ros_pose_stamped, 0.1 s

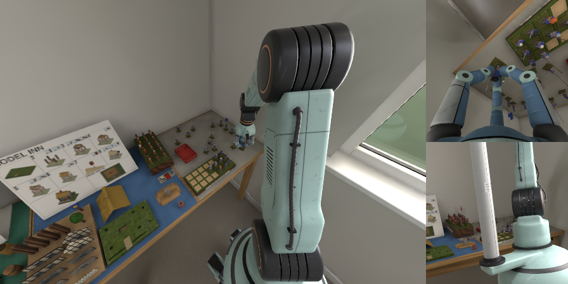R 321 -297 151, 0 -4 -100, 95 33 -1, 5, tips 0 -13 147, 10 6 146, -7 4 146. Base. Head -41 46. Camera 34 157 698, 53 -46 -72, -65 -76 0
pose: {position: {x: 0.3214, y: -0.2968, z: 0.1514}, orientation: {x: 0.580, y: 0.814, z: -0.017, w: 0.012}}
gripper: {position: 0.0054}
thumb: {thumb_x: 0.0000, thumb_y: -0.0126, thumb_z: 0.1466}
index: {index_x: 0.0098, index_y: 0.0055, index_z: 0.1457}
middle: {middle_x: -0.0072, middle_y: 0.0042, middle_z: 0.1459}
base: {forward: 0.0000, left: 0.0000, turn_left: 0.000}
head: {pan: -0.713, tilt: 0.801}

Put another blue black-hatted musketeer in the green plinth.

pose: {position: {x: 0.3273, y: -0.2335, z: 0.1524}, orientation: {x: 0.612, y: 0.791, z: -0.027, w: 0.015}}
gripper: {position: 0.0000}
thumb: {thumb_x: 0.0000, thumb_y: -0.0051, thumb_z: 0.1433}
index: {index_x: 0.0064, index_y: 0.0003, index_z: 0.1434}
middle: {middle_x: -0.0051, middle_y: -0.0006, middle_z: 0.1439}
base: {forward: -0.0002, left: 0.0000, turn_left: 0.000}
